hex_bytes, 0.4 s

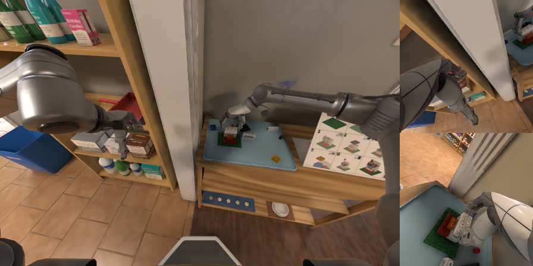R 167 483 512, 0 100 0, -99 0 14, 57, tips 13 15 134, 25 88 135, 7 88 135, -12 46 60. L -225 335 296, 0 100 0, 0 0 -100, 104, tips 9 10 133, 25 -112 135, 6 -113 135, -11 -113 131. Base. Camera 565, 0 71 70, 100 0 0

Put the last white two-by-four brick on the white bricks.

80780083081D7FE7FF972800800800800800800800800800800800800800800800800800800000800800800800800800800800800800800800800800800
